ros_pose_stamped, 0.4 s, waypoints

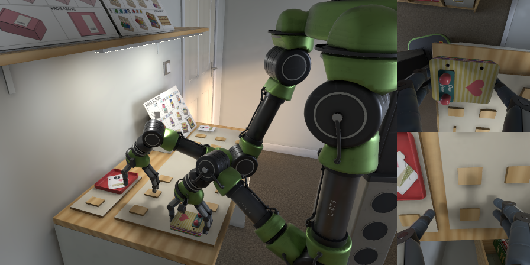R 587 -156 912, -1 0 -100, -98 22 1, 108, tips 0 -63 145, 12 62 147, -12 62 147. L 383 38 914, 0 0 -100, 96 -28 0, 97, tips 0 57 146, 12 -57 146, -12 -57 146. Base. Camera 327 700 1515, 4 -91 -40, -100 -5 1
right_pose: {position: {x: 0.5867, y: -0.1562, z: 0.9121}, orientation: {x: 0.625, y: -0.780, z: -0.005, w: 0.005}}
right_gripper: {position: 0.1077}
right_thumb: {thumb_x: 0.0000, thumb_y: -0.0630, thumb_z: 0.1453}
right_index: {index_x: 0.0115, index_y: 0.0618, index_z: 0.1467}
right_middle: {middle_x: -0.0115, middle_y: 0.0617, middle_z: 0.1467}
left_pose: {position: {x: 0.3832, y: 0.0384, z: 0.9136}, orientation: {x: 0.800, y: 0.600, z: -0.003, w: 0.001}}
left_gripper: {position: 0.0969}
left_thumb: {thumb_x: 0.0000, thumb_y: 0.0569, thumb_z: 0.1457}
left_index: {index_x: 0.0115, index_y: -0.0571, index_z: 0.1463}
left_middle: {middle_x: -0.0115, middle_y: -0.0571, middle_z: 0.1464}
base: {forward: 0.0000, left: 0.0000, turn_left: 0.000}

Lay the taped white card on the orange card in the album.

right_pose: {position: {x: 0.5862, y: -0.1572, z: 0.9121}, orientation: {x: 0.625, y: -0.780, z: -0.006, w: 0.003}}
right_gripper: {position: 0.1081}
right_thumb: {thumb_x: 0.0000, thumb_y: -0.0623, thumb_z: 0.1452}
right_index: {index_x: 0.0115, index_y: 0.0621, index_z: 0.1467}
right_middle: {middle_x: -0.0115, middle_y: 0.0620, middle_z: 0.1467}
left_pose: {position: {x: 0.3828, y: 0.0374, z: 0.9142}, orientation: {x: 0.799, y: 0.602, z: -0.003, w: -0.001}}
left_gripper: {position: 0.0819}
left_thumb: {thumb_x: 0.0000, thumb_y: 0.0465, thumb_z: 0.1467}
left_index: {index_x: 0.0115, index_y: -0.0490, index_z: 0.1478}
left_middle: {middle_x: -0.0115, middle_y: -0.0490, middle_z: 0.1478}
base: {forward: -0.0166, left: -0.0550, turn_left: 0.000}
